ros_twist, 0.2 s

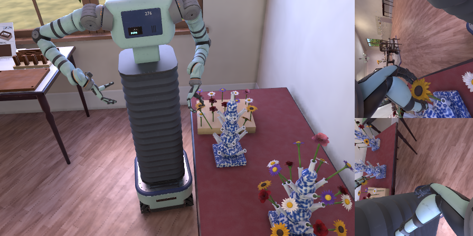R 121 -204 1000, -33 92 -22, 54 -1 -84, 81, tips 13 -10 103, 18 89 104, 3 90 105. L 263 228 930, 46 41 -78, -55 83 11, 51, tips 12 -7 105, 20 -71 106, 6 -71 105. Base. Camera 1449 -1 1781, -79 8 -60, 14 99 -6

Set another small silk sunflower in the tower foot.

right_twist: {linear: {x: 0.000, y: 0.000, z: 0.000}, angular: {x: 0.00, y: 0.00, z: 0.00}}
right_gripper: {position: 0.081}
right_thumb: {thumb_x: 0.000, thumb_y: 0.000, thumb_z: 0.000}
right_index: {index_x: 0.000, index_y: 0.000, index_z: 0.000}
right_middle: {middle_x: 0.000, middle_y: 0.000, middle_z: 0.000}
left_twist: {linear: {x: 0.041, y: 0.009, z: -0.063}, angular: {x: 0.07, y: -0.07, z: -0.08}}
left_gripper: {position: 0.036}
left_thumb: {thumb_x: 0.000, thumb_y: 0.000, thumb_z: 0.000}
left_index: {index_x: 0.000, index_y: 0.000, index_z: 0.000}
left_middle: {middle_x: 0.000, middle_y: 0.000, middle_z: 0.000}
cmd_vel: {linear: {x: 0.000, y: 0.000}, angular: {z: 0.00}}
